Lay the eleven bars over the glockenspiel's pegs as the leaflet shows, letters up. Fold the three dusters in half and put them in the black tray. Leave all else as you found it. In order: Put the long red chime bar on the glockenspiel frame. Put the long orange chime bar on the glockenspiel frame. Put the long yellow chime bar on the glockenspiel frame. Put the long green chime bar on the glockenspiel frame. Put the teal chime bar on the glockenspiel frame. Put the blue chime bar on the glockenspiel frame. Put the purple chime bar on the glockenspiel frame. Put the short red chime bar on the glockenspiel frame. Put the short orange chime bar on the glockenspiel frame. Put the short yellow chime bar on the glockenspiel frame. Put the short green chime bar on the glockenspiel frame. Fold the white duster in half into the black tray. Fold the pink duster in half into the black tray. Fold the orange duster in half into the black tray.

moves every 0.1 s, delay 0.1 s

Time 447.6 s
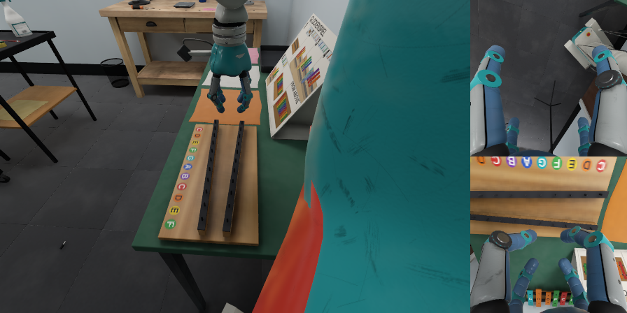C545 R495560351501600500572500569044t500471623i529500623m500529623r471500623e556468360 L376478220500600500550500587126t500573623i573500623m500427623r427500623e396446155 E440545

R493499499500498501500 L502498503 B500498487
R492498499500498501500 L502498503 B500498486
R490498499500497500500 L502498503 B500497486
R488499498500497500500 L502499503500501500500 B500496484
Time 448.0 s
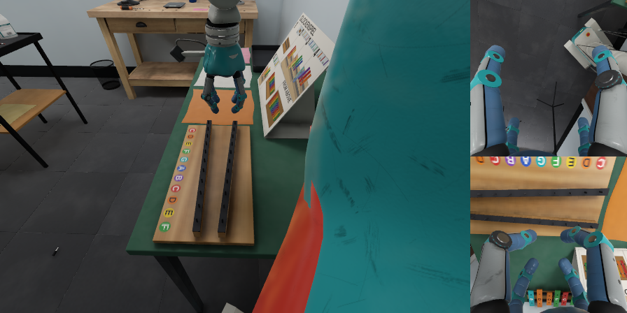C545 R492560351500600499570501571044t500471623i529500623m500529623r471500623e554469361 L376478222500600500551500586126t500573623i573500623m500427623r427500623e396446156 E440545

R488499498501497500500 L501499503 B500496483
R488499498501497500500 L502499503 B500495482
R487498498500497500500 L503498503 B501494480
R487498497500497500500 L503498503500501500500 B501494478
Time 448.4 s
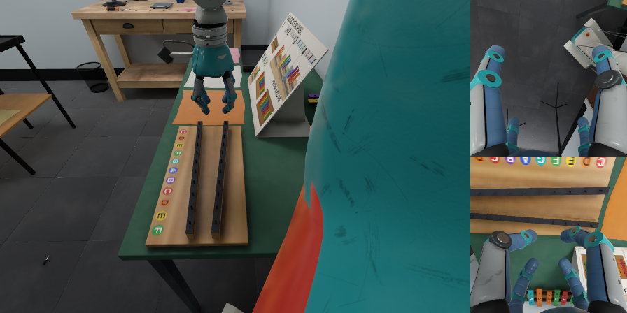C545 R486560350500600500567500574044t500471623i529500623m500529623r471500623e550471361 L376478224500600499552500586126t500573623i573500623m500427623r427500623e396446158 E440545

R486499497500496500500 L501499504 B501493479
R484499497500496500500 L501499503 B502492478
R483498496500496500500 L502499502 B502491477
R482499496500496500500 L502499502 B501490479
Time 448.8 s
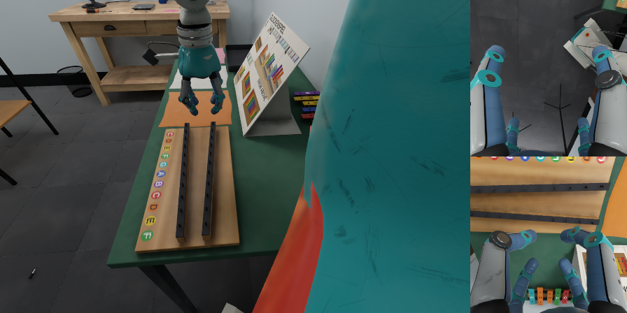C545 R479560349500600500563500578044t500471623i529500623m500529623r471500623e544474361 L377478225500600499552500585126t500573623i573500623m500427623r427500623e395446160 E440545

R481499494500495500500 L502499501 B501489477
R482498494500496501500 L503498502 B502489475
R483498494500496501500 L503498503500501500500 B502488476
R481500494500495500500e482502498 B501487478
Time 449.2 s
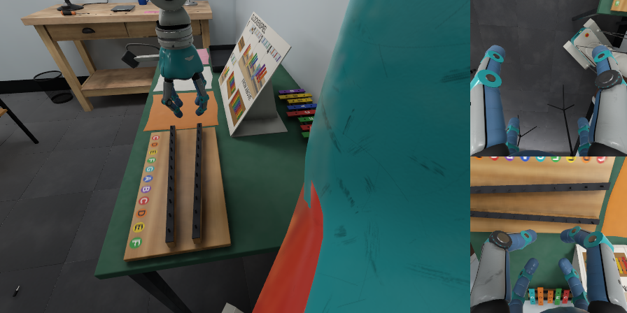C545 R471560347500600500557500582044t500471623i529500623m500529623r471500623e536477361 L377478227500600499552500585126t500573623i573500623m500427623r427500623e395446161 E440545

R479499493500495500500 L501499501 B501486476
R480498492500495500500 L503498501 B501485474
R483498493500495500500 L504498503 B501484476
R481499492500495500500 B501483476
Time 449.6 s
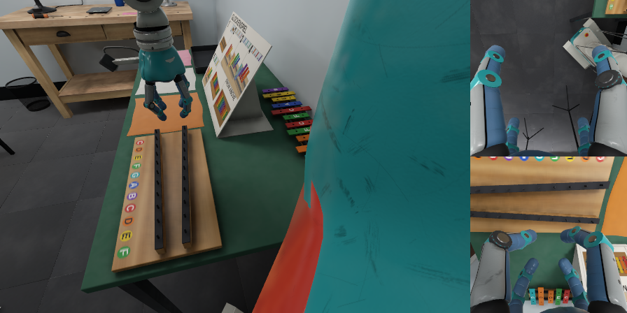C545 R461560344500600499550500586044t500471623i529500623m500529623r471500623e528479359 L378478228501600499553500585126t500573623i573500623m500427623r427500623e395446163 E440545

R480499491500495500500 L501499501 B501482476
R480498490500495500500 L501499500 B500481477
R481498490501495500500 L502498500 B500480476
R483498490501495501500 L504497501 B500479473
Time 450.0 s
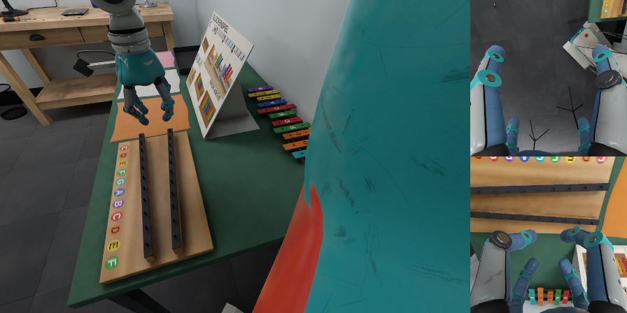C545 R453560340501600499544500590044t500471623i529500623m500529623r471500623e520481356 L378479228501600499553500585126t500573623i573500623m500427623r427500623e395446164 E440545

R484499492500495501500 L504498504 B500478476
R481499490500495500500 L502499501 B500477477
R482499489500495500500 L502499500 B500476477
R483498488500495500500 B500475479
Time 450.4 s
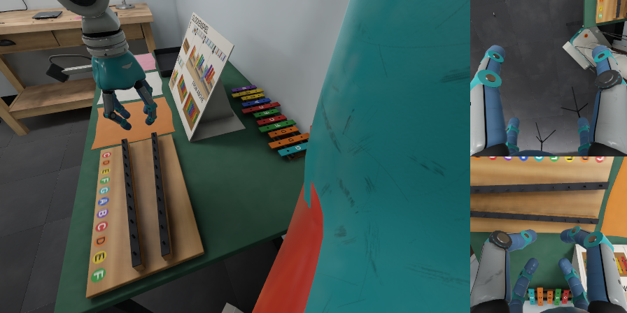C545 R446560336500600500538500593044t500471623i529500623m500529623r471500623e512483354 L379478229500600499553500585126t500573623i573500623m500427623r427500623e395446163 E440545

R483498488500495500500 B500474479
R484498489500495500500 L503498500500499501500 B499473480
R484498489500495501500 B499472481
R486498489500496501500 L503499499 B499471477
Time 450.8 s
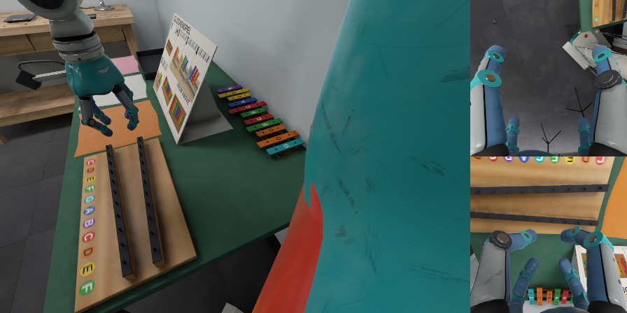C545 R438560332501600500530500595044t500471623i529500623m500529623r471500623e505484350 L379478230500600499553501585126t500573623i573500623m500427623r427500623e396446163 E440545

R489499491500497500500 L503499502 B499470481
R487499489500496500500 L501499501 B499469483
R488498489500496500500e486499491 B499468481
R489498490500496500500e487498491 L503498498 B499467484
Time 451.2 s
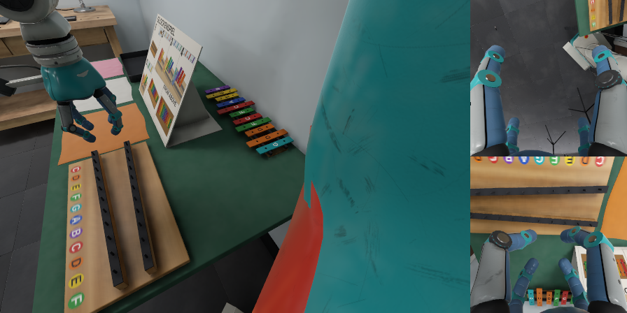C545 R432560327500600500525500597044t500471623i529500623m500529623r471500623e499485346 L380478230500600499552501585126t500573623i573500623m500427623r427500623e396446163 E440545

R488498489500496500500 L503498498500499500500 B498466486
R489499490500497501500 B498466486
R491498491500497501500 B498465483
R494499494500498500500 L502499502 B498465486
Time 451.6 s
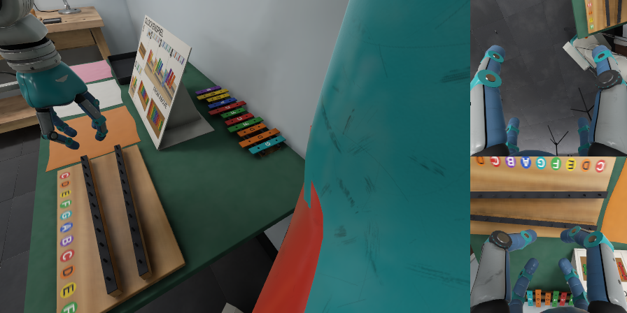C545 R426560323500600500519500598044t500471623i529500623m500529623r471500623e494485342 L380478230500600499551501586126t500573623i573500623m500427623r427500623e396446163 E440545

R492498492500497500500 L502499500 B498464489
R493498491501497500500 B498463489
R494498492501498500500 L502498496501499500500 B498463492
R494499493500498500500 L502498496 B498462493
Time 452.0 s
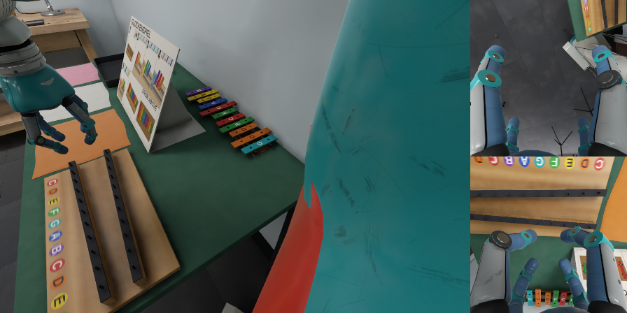C545 R423560320500600500515500599044t500471623i529500623m500529623r471500623e490486339 L380479230500600499552501586126t500573623i573500623m500427623r427500623e396446162 E440545

R495499495500498500500 L502498497500499500500 B497462493
R497498495500498500500 B497462495
R498498496 L502498498 B497462494
R499498498
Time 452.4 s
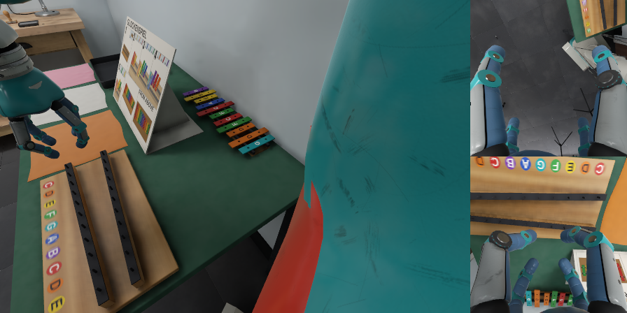C545 R421560317501600500512500599044t500471623i529500623m500529623r471500623e488486337 L381478229500600500550500586126t500573623i573500623m500427623r427500623e396446161 E440545

L501499497
R503499500 L500499497500499500500 B499461498
R505499499 L501499498 B501461498
R504500498500499500500 L501499498 B503460510
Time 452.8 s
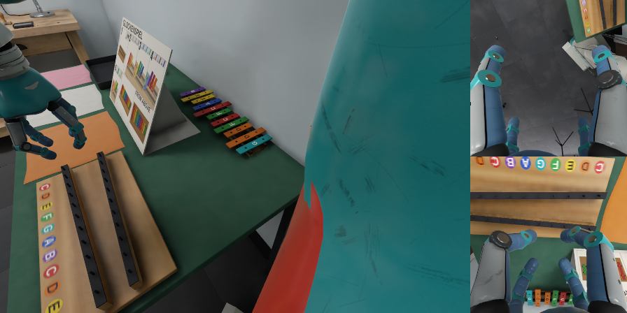C545 R421560317501600500512500599044t500471623i529500623m500529623r471500623e488486338 L381478228500600500550500587126t500573623i573500623m500427623r427500623e395446162 E440545

R499499489500497500500 L499499489500498500500 B505459519
R500498483500497500500 L501499483500497500500 B507459521
R504497485 L502498487500497500500 B509459522
R509499490500499500500 L501498495 B511460522
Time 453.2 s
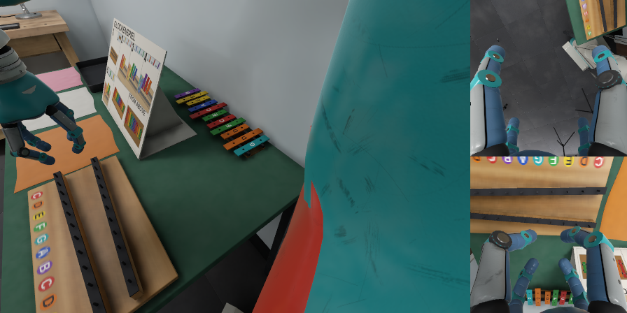C545 R421560312500600500509500600044t500471623i529500623m500529623r471500623e487486337 L381478224500600500547500588126t500573623i573500623m500427623r427500623e395446157 E440545

R511500493 L500499499 B512460522
R511500493 B512460522
R513499491 L501499497 B512460523
R514498491e505497506 L502498497 B511461523
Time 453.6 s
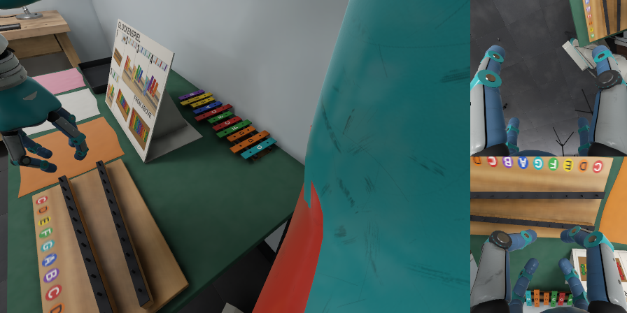C545 R425560309501600500508500600044t500471623i529500623m500529623r471500623e489487337 L381479223500600499546501589126t500573623i573500623m500427623r427500623e396446155 E440545

R512498493 L501498498 B510461523
R510499494500499500500 L500498499500499500500 B509461523
R508499494 B507461523
R507499496 B505461523
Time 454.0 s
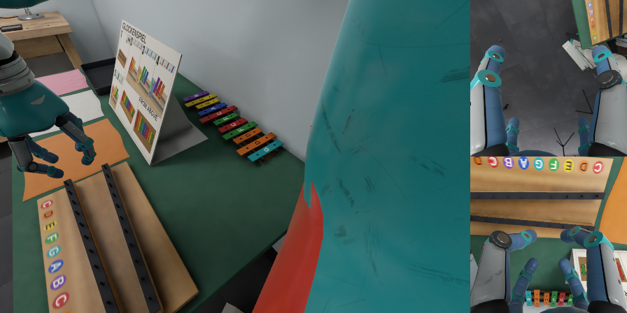C545 R430560306500600500507500600044t500471623i529500623m500529623r471500623e491486340 L380478222500600499546501589126t500573623i573500623m500427623r427500623e396446155 E440545

R506498497 L503498498 B503461523
hold
R502498498 L501499499
R505498500500502500500 L501498503501502500500
